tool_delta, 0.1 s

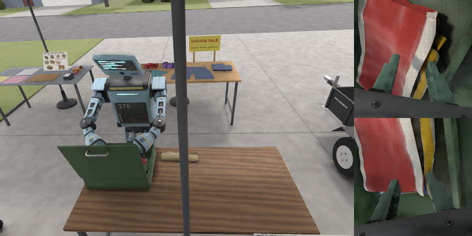R -520 1187 1159, 15 90 41, -3 42 -91, 40. L -387 1188 1151, -11 90 41, -5 41 -91, 40. Base. Camera 1265, -3 56 83, 100 5 0

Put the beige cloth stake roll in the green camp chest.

R502501482490500499500 L497502483490500501500
